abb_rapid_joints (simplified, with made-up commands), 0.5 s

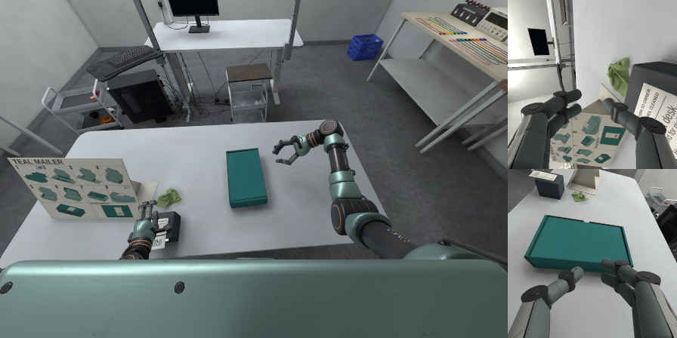R joints 31 6 66 55 -96 -13, 582 -106 166, 0 76 -64, 96 18 21, 24, tips 0 -21 145, 12 20 147, -12 20 147. L joints -56 32 129 -54 -35 82, 342 378 154, 85 26 -45, -46 -3 -89, 30, tips 0 24 145, 12 -23 147, -12 -23 147. Torso joints 775. Base. Head 0 57. Camera 133 3 772, 53 0 -85, 0 -100 0
T_ROB_R: MoveAbsJ [30.5,5.9,66.0,55.5,-96.0,-12.9], v10, fine, tool0;
T_ROB_R: g_MoveTo 23.8;
T_ROB_R: Set_thumb [0.0,-21.2,145.5];
T_ROB_R: Set_index [11.5,19.8,146.6];
T_ROB_R: Set_middle [-11.5,19.7,146.8];
T_ROB_L: MoveAbsJ [-55.8,32.1,128.8,-54.3,-35.0,82.4], v10, fine, tool0;
T_ROB_L: g_MoveTo 29.6;
T_ROB_L: Set_thumb [0.0,23.6,145.3];
T_ROB_L: Set_index [11.5,-23.2,146.8];
T_ROB_L: Set_middle [-11.5,-22.9,146.7];
Set_torso [775.0];
Set_base [0.0,0.0,0.0];
Set_head [-0.1,57.3];

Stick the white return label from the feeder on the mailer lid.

T_ROB_R: MoveAbsJ [31.3,5.8,64.3,55.2,-95.6,-13.4], v300, fine, tool0;
T_ROB_R: g_MoveTo 24.1;
T_ROB_R: Set_thumb [0.0,-20.7,145.7];
T_ROB_R: Set_index [11.5,20.3,146.9];
T_ROB_R: Set_middle [-11.5,20.3,147.0];
T_ROB_L: MoveAbsJ [-55.1,31.9,128.4,-53.3,-34.8,81.4], v300, fine, tool0;
T_ROB_L: g_MoveTo 29.9;
T_ROB_L: Set_thumb [0.0,23.8,145.4];
T_ROB_L: Set_middle [-11.5,-23.2,146.8];
Set_base [-114.4,-28.3,3.0];
